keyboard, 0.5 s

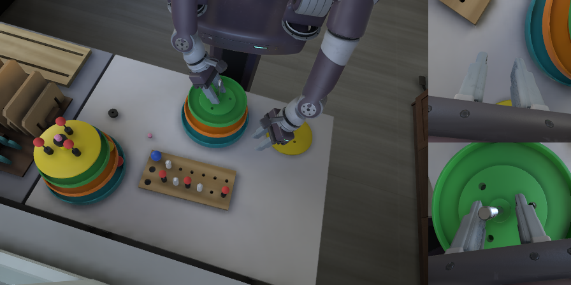R 69 737 527, 48 85 -22, -43 1 -90, 40. L 200 764 374, -42 91 -7, -18 0 98, 32. Base. Camera 887, 7 90 43, 100 -8 0

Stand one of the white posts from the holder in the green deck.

R> a10 r5 w5
